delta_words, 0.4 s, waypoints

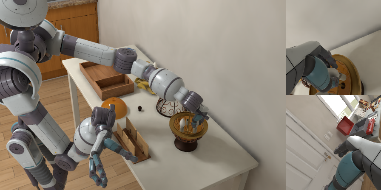R -63 901 781, 69 25 -68, -70 0 -71, 119, tips 21 -14 152, 30 130 154, 6 130 155. L 318 1195 1370, -14 98 10, -62 -1 -78, 23, tips 22 -39 152, 33 -81 154, 9 -83 154. Base. Camera 1379, 1 59 80, 100 -2 0

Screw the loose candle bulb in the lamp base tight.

R up 1 away 1 tipaway 0 L left 1 down 2 away 2 cw 47 close 15t502489497i499507499m500508497 B500500500
